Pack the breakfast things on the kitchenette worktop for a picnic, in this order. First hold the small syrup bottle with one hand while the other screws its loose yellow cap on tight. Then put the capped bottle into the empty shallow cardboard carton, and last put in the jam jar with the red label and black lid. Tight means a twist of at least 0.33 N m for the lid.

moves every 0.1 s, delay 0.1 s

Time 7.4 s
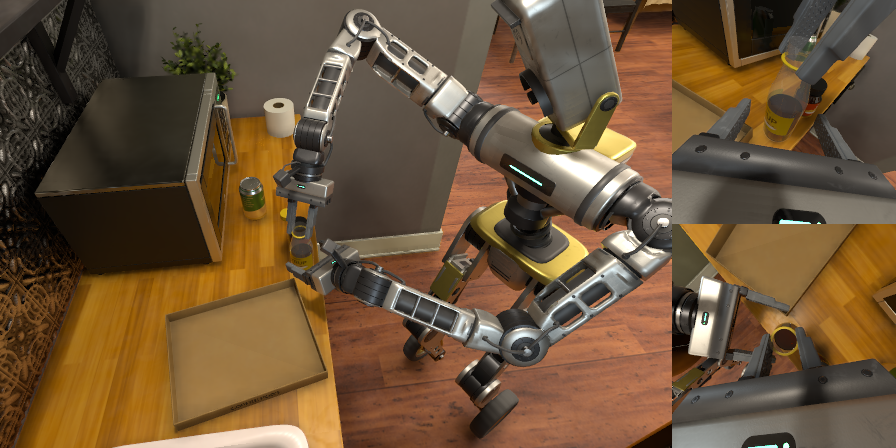C546 R480663400485591461406500535033e513588485 L481678401437537568574500568088e586671343

L489506512
L493504508
R500501501
L499500501500500499500
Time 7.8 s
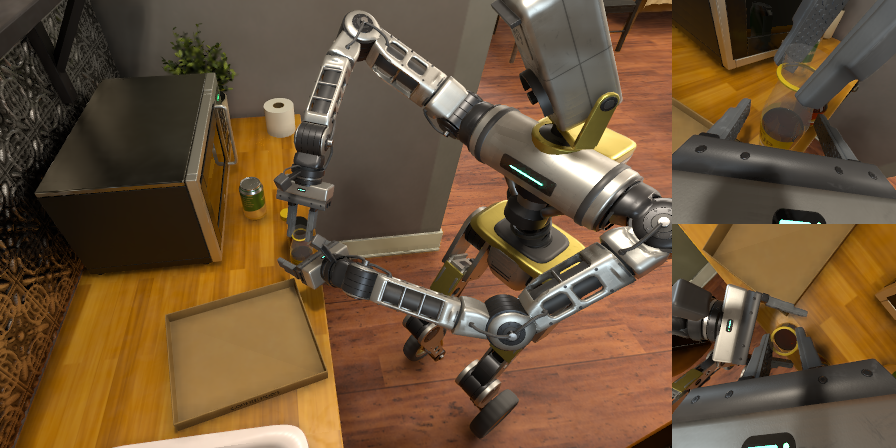C546 R480665400485591460406500535033e512588484 L477681406437537568573500568088e581669350

hold
hold
R500501500500500500530 L500500499500500500463
hold
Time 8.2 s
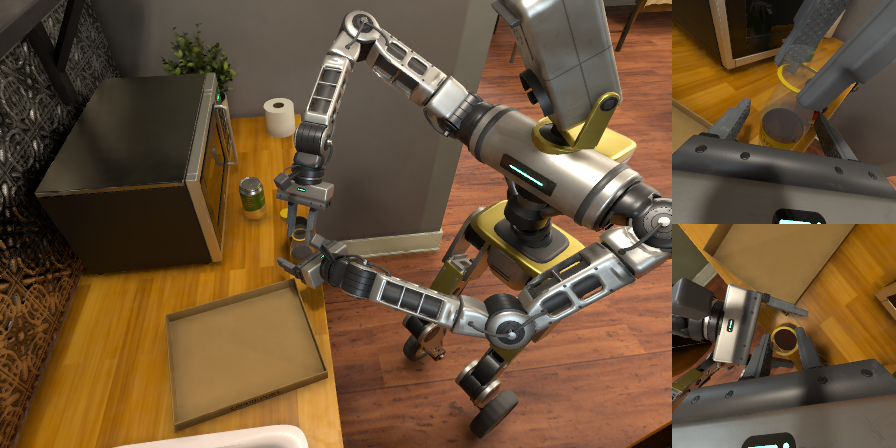C546 R480665400485591460406500535034e512588485 L477681406437537568573500568085e581668350

L500500500
L500500500500500500497
hold
hold
R500498500
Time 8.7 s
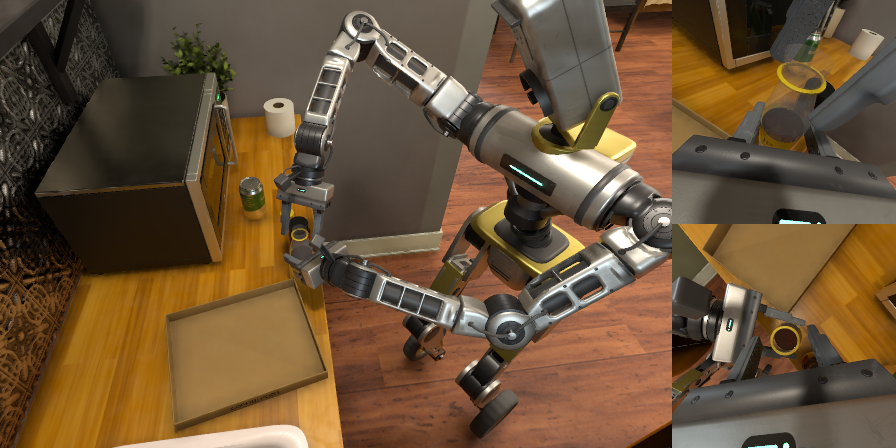C546 R480665400485591460406500535063e512588485 L477681406437537568573500568052e581669350

R500487500
R500475501500497500500
R498471509500485500500
R497474518500473500500
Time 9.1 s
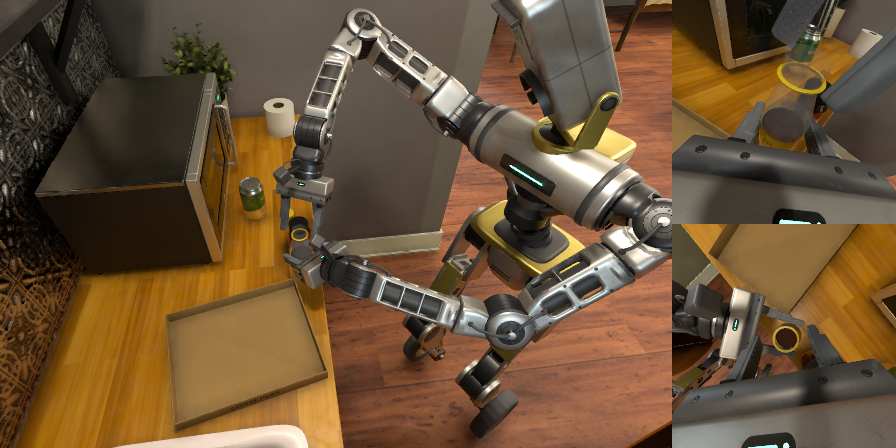C546 R480659400486591460406500533063e514587486 L477681406437537568573500568052e581669350

R495481526500467499500
R495488527500468500500
R497494517500479500500
R499498506
